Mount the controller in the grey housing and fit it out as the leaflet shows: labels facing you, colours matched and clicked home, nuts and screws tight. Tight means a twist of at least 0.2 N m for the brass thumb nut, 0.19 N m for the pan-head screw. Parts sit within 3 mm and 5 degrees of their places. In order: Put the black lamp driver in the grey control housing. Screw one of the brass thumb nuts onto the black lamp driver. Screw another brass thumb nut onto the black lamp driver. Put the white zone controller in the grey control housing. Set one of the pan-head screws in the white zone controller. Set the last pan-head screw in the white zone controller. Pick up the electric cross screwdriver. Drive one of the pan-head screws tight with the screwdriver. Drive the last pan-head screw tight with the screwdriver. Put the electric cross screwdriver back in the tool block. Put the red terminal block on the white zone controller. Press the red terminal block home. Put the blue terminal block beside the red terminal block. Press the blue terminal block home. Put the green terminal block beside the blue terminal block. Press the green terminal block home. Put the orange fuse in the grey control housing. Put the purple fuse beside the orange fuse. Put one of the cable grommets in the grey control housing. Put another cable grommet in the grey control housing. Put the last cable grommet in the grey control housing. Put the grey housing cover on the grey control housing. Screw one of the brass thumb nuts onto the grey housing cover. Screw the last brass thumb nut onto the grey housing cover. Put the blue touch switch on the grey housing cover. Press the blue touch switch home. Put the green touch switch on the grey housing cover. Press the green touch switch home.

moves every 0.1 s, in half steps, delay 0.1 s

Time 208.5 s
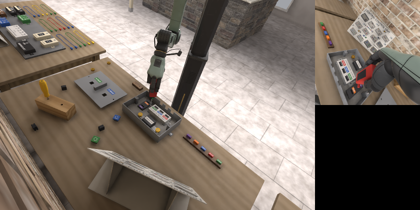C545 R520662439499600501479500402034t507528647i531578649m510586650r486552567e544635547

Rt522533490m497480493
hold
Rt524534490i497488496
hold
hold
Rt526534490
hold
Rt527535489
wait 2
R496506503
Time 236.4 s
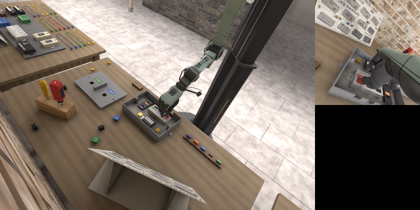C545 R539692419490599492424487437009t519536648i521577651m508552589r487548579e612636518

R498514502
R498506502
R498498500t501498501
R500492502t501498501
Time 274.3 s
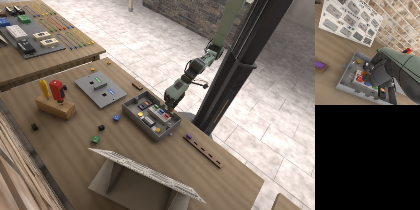C545 R543680423496600496423494437000t519543648i522568650m508554575r487551567e613636519

R425504571500502502500
R425510571
R427518569
R435536559
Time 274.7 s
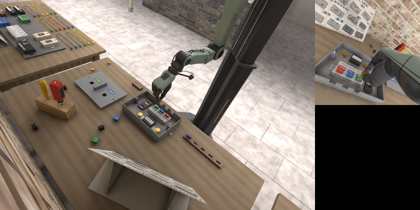C545 R526681439496600495422494437000t519543648i522568650m508554575r487551567e613636520

R447554548501500504500
R469558527
R490550510500502502500
R498530502
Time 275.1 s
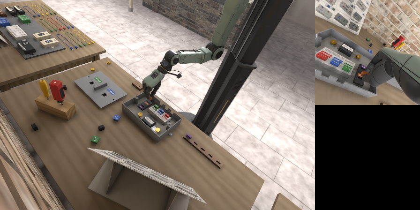C545 R515691449495600495423493437000t519543648i522568650m508554575r487551567e612636519

hold
hold
hold
hold
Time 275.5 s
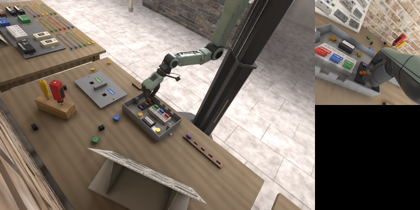C545 R515695450495600496422493438000t519543648i522568650m508554575r487551567e612636519

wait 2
R500502500
R500506500
R498510498
R498512498
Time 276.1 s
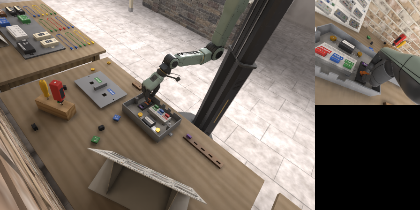C545 R515696450495600496422493438000t519543648i522568650m508554575r487551567e612636519

R500510500
R500512500
R500516500
R500516500
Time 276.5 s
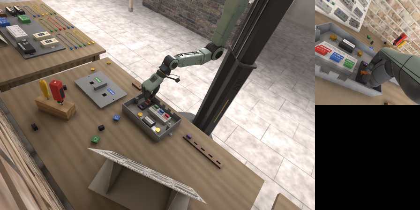C545 R515697449494600495422493438000t519543648i522568650m508554575r487551567e611636519

hold
hold
R503514504496500503500
R503516505495500507500t504523492i504479492m500500501r500500501
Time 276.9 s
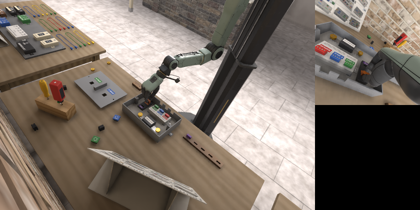C545 R514698449494600495422493438000t519543648i522568650m508554575r487551567e611636519

R503520504497500505500t505530487i505471487
R502524502t505531487
R502526500t505530487i505470485r500500499
R502524500t503529487i504469485
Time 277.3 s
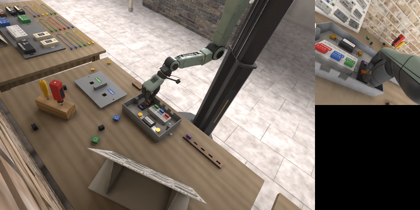C545 R515699450491599492422488438000t520544648i524568650m508554576r487551568e613636520

hold
R500522502
R500516502
R500508502
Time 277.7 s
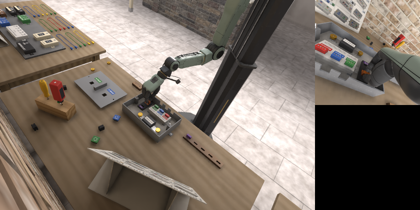C545 R515699449491599492422488438000t519545647i522568650m508554576r487551567e613636520

R500504502
R500502502
hold
hold
Rt502515495i502484494
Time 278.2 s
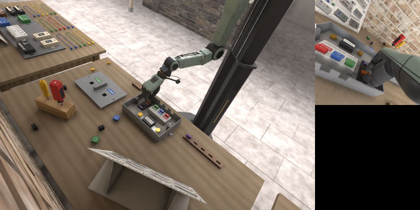C545 R515699449491599493422488438000t519544647i522568650m508554576r487551567e614636520

Rt500499500i500499500
Ri500501500
hold
Rt500499500i500500499
Ri500500499
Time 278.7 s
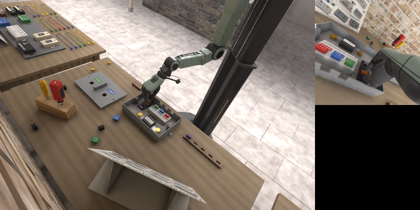C545 R515699450491599493422488438001t519543647i522571650m508554576r487551567e614636520

Rt500495500i500504500m500500501r500500501
Rt500491501i499507500m500501504r500498506
Rt500490501i499507500m500499508
Rt500489502i499503500m500496507r500499506
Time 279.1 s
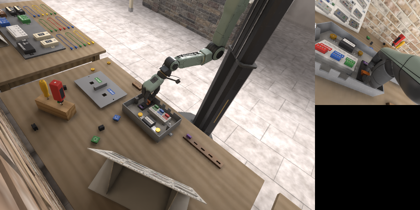C545 R515699450491599493422488438006t519540647i521576650m508555579r487550571e614636520

Rt500490502m500498507r500499507
Rt500489502m500499504r500499506
R508488500
R513460495t500489502m500501503r500500502
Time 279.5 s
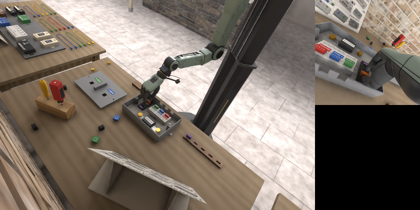C545 R514699449491599493422489438009t520537648i521578650m508552587r487548579e613636520

R528444480500498500500
R550448457t500502500
R565466439502500498500t500507499
R570482432
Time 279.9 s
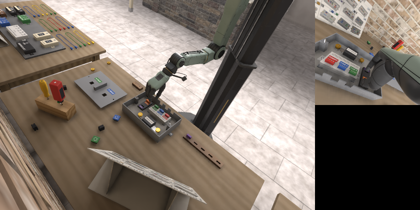C545 R523688443491599493423489437017t519529649i521578650m508552589r487548580e616636522

R571492430502498498500
R573498431t500502500
R574498433499498496500
R574500433
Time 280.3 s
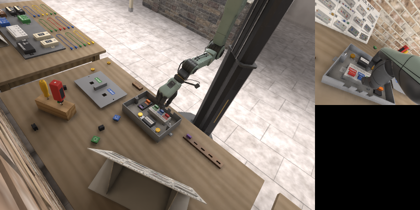C545 R539686427492600495423491437011t519535649i521578650m508553589r487548580e615636522

R573500431501498496500
R571500430
R571500432
R574502433502498498500
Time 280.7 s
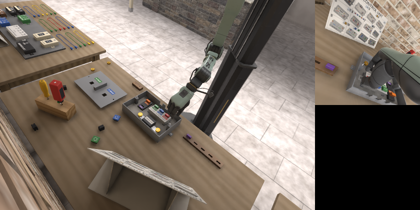C545 R555686412494600495423492436011t520535649i521578650m508553589r487548580e612636518

R572504434501498496500
R568508437
R558514445
R541522461
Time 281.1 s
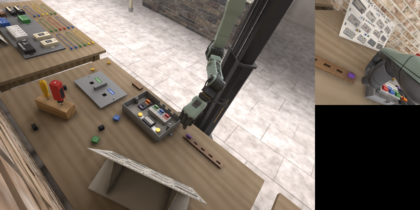C545 R570688397495600496423494436011t520535649i521578650m508553589r487548580e611635508

R524520479
hold
R502500500
hold
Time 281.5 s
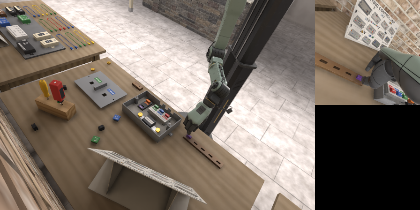C545 R575691393495600496424494436011t520535649i521578650m508553589r487548580e611635503

hold
hold
R498500500502500500500
hold
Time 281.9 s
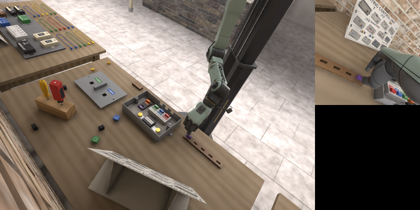C545 R575691393496600496424494436011t520535649i521578650m508553589r487548580e611635503

hold
hold
R500518500
R500536500500502500500
R498540500
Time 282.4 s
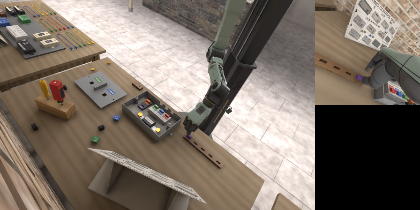C545 R575693393496600497424495436011t520535649i521578650m508553589r487548580e611635503

R500532500
R500526500
R500518500
R500510502
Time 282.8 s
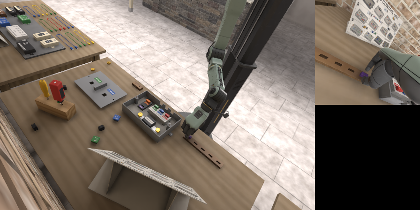C545 R575700393496600497423495436011t520535649i521578650m508553589r487548580e611634502

hold
hold
hold
Rt500504500i500497500
Rt500505500i500495500
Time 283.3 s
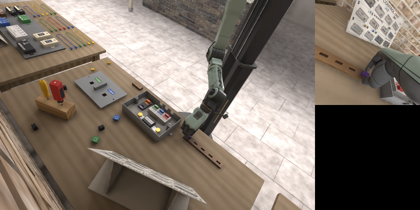C545 R575702393496600497423495436011t520535649i521578650m508553589r487548580e611635502

Rt500505500
Rt500505500i501495500
Rt500505500i501495500
Rt500505500i501495500
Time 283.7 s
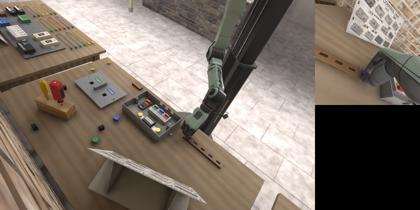C545 R575702393496600497423495436002t520541649i521572650m508553589r487548580e611635502

Rt500501500i500499500
Rt500506498i500494498m500500499r500500499
Rt501512496i502489496m500500496r500500496
Rt501515494i502485494
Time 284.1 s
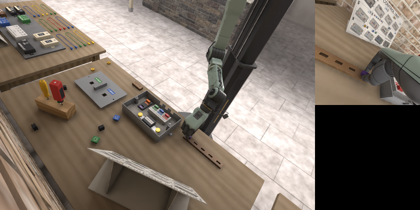C545 R575702393496600497423495436000t520543649i521570650m508553589r487549579e611635502

Rm500500496r500500496
Rt501515495i502485495m500500496r500500497
Rm500500496r500500497
Rm500500496r500500497
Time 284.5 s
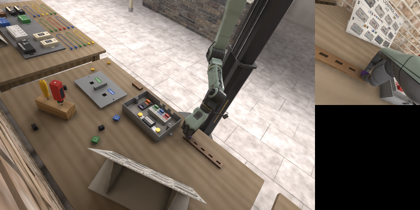C545 R575702393496600497423495436000t519544648i522569650m508553583r487549574e611635502

Rt502515495m500500496r500501497
R500482500
R500448500m500500497r500501497
R489424506m500501497r500501497
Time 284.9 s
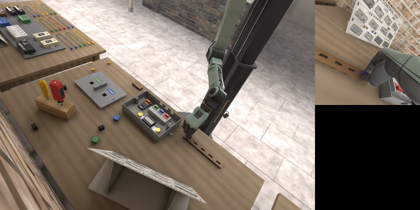C545 R575699393496600497423495437000t519544648i522569650m508553579r487550571e611635503

R473416518
R452430533
R430454547m500500499r500502499
R418476556500500500500
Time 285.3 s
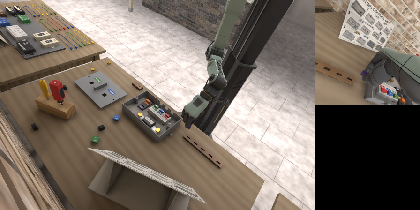C545 R567682399496600496423495436000t519544648i522569650m508554576r487550568e610635506

R414488559
R415496561
R414498559498500502500
R414500559
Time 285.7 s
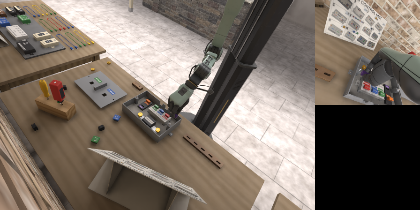C545 R548680412496600496423495436000t519544648i522569650m508554576r487552567e610636512

R414500559
R414502559
R414502559
R416504559499500504500
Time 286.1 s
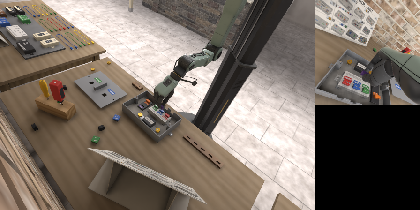C545 R529680425496600495423494436000t519544648i522569650m508554576r487552567e609636515

R416510559
R422526555
R432546547
R454558532
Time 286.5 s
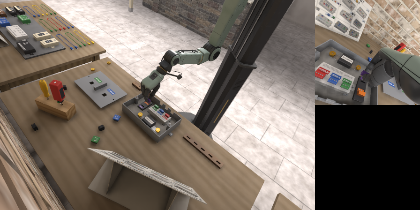C545 R511685438495600494424492436000t519544648i522569650m508554576r487552567e605636514

R477556515
R495542505
hold
hold
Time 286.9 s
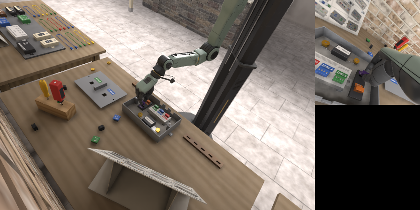C545 R506695441495600495424492436000t519544648i522569650m508554576r487552567e602635513

R502500500
hold
hold
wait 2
R500502500
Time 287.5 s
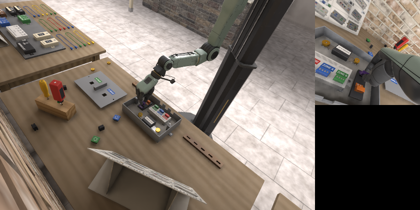C545 R506695441494600495424492436000t519544648i522569650m508554576r487552567e602635513

R500508498500502500500
R500510498
R500510500500502502500
R500510500
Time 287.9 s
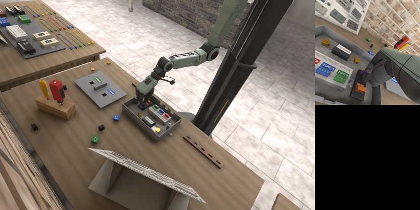C545 R506697441494600495423492437000t519544648i522569650m508554576r487552567e602635513

R500512500500500500500
R500516500
hold
hold
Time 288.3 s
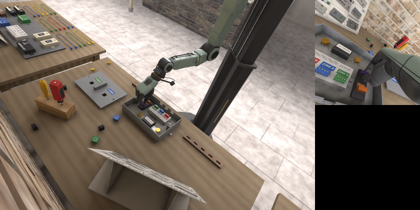C545 R506698441493600495423491437000t519544648i522569650m508554576r487552567e602635513

R500512500t503514496
R502514502496500503500t504523492i504477491m500500501r500499501
R505516503495500505500t505530488i506470486
R505520503497500505500t505531487i506469485
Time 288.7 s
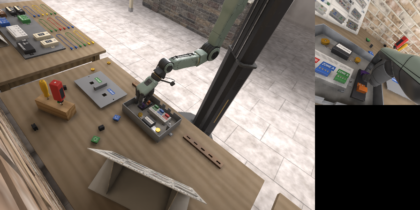C545 R506698441491599493423489437000t519545648i521569650m508554576r487552568e603635514

R502526502m500500499r500500499
R500528502
R500524500
R500524500
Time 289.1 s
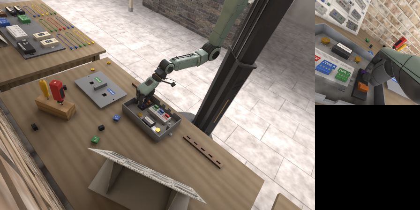C545 R507699441489599491423486437000t519545648i522569650m508554576r487551567e604636515

R500522500
R500516500
R500510500
R500506500
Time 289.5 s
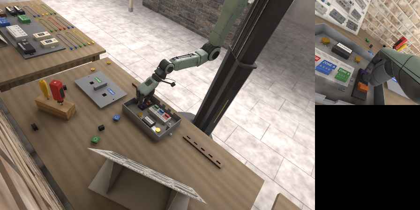C545 R507699441490599492423487437000t519545648i522569650m508554576r487551567e604636514

R500504500
hold
hold
R500500500
hold
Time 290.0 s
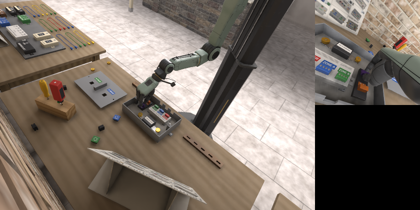C545 R507699441490599492423487437000t519545648i522569650m508554576r487551567e604636515

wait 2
Rt502519493i503481492
R500502500t500503499i500497499
R500504500t500499500i500501500
hold
Rt500499500
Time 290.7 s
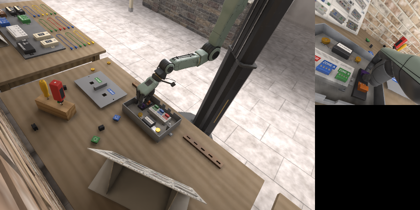C545 R507699441490599492423487437000t519544648i522571650m508554576r487551567e604636515

Rt500499500i500500499
Rt501495500i500503499
Rt501492500i499505499m500500502r500498505
Rt501491501i499506500m500499509r500499506
Rt500491502i499502501m500499506r500499506
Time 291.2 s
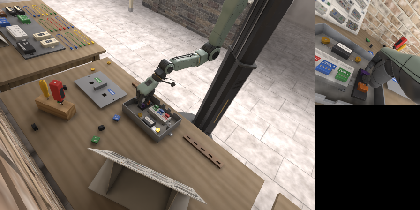C545 R506699441490599492423487437004t520541647i521575649m508554577r487550570e604636515

Rt500492502m499499509r500499507
Rm499500506r500499506
R500498502500498500500t500493502m500500506r500499505
R498480502502492500500
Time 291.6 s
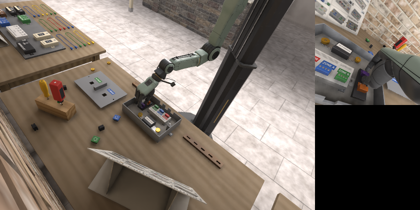C545 R506699441490599492423487437008t520537648i521576650m508552587r487549578e604636514

R495462503502486500500
R488452502502478500500t500503499
R486454503502472498500t500505499
R486454503502468498500
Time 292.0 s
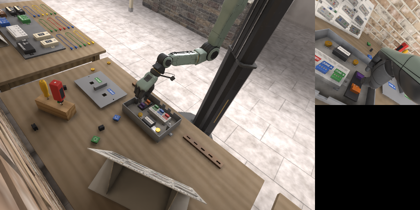C545 R505690442491599492432488427012t520533649i521576650m508552589r487549579e603635514

R484456503502468498500
R484456503502470500500
R488462502502474500500
R491470504502480498500
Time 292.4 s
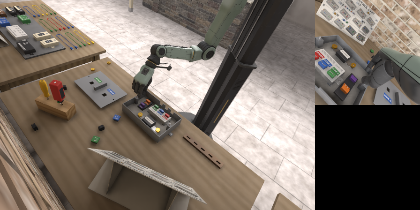C545 R502681443493599492451489413009t520536649i521576650m508552589r487549579e595634512

R492480502502486498500
R496492501
hold
R502500500
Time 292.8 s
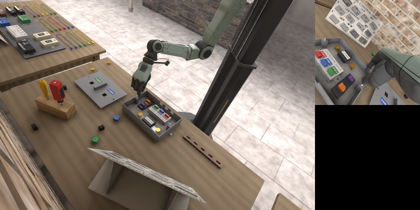C545 R501677443495600492459491409009t520536649i521576650m508552589r487549579e590633511

hold
hold
hold
B503500496
B510500486
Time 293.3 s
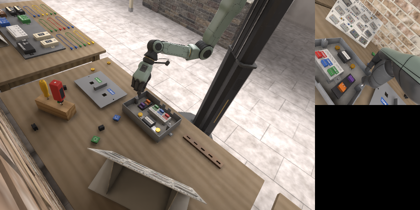C545 R501677443495600492459491409009t520536649i521576650m508552589r487549579e591633511

B517500475
R493502504 B524499465
B531499455
B536498449
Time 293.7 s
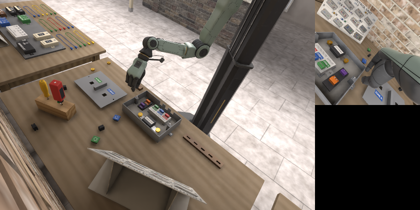C545 R489677452494600493452491413009t520536649i521576650m508552589r487549579e583633514

B540498444
B542498441
R500500502 B542498440
B541498440
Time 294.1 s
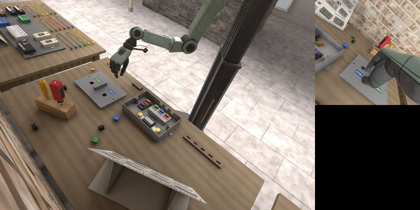C545 R462677479493600493438491422009t520536649i521576650m508552589r487549579e565633523

B540498444
B536498449
B530498457
B524499466
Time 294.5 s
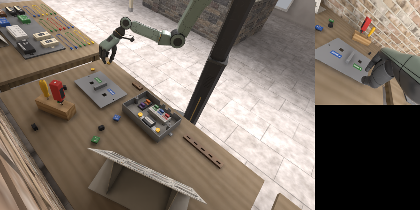C545 R440677511492600495425491434009t520536649i521576650m508552589r487549579e549633536

R504498497 B518499477
R503498495 B510499487
B503500498
B502500506
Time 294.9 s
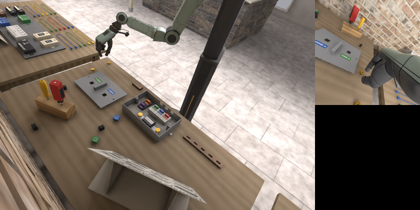C545 R431677526492600495420491440009t520536649i521576650m508552589r487549579e542633543

B504500512
B506500519
R496502501 B509500527
R498502498 B511500533
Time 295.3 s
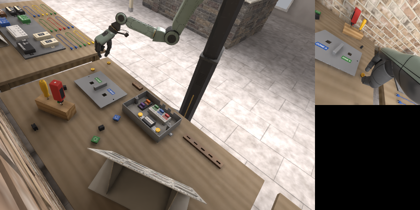C545 R431677521492600495423490437009t520536649i521576650m508552589r487549579e541633542

B513500538
B515500544
R502500498500498500500 B517500550
B519501554
